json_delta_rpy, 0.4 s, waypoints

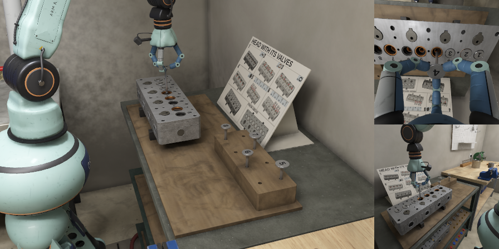R 404 199 211, -1 0 -100, 44 90 0, 28, tips 0 -22 131, 18 11 131, -20 11 131. Base. Camera 147 -1128 681, 21 86 -45, 97 -26 -4

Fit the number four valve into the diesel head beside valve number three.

{"arm": {"position": {"x": 0.2, "y": 0.1, "z": -36.3}, "rotation": {"roll": 0.0, "pitch": 0.0, "yaw": 1.0}, "grip": 0.09, "thumb": {"thumb_x": 0.0, "thumb_y": 16.1, "thumb_z": -10.4}, "index": {"index_x": -21.0, "index_y": -12.8, "index_z": -15.3}, "middle": {"middle_x": 22.5, "middle_y": -13.9, "middle_z": -17.5}}, "base": {"forward": -0.2, "left": 0.0, "turn_left": 0.0}}
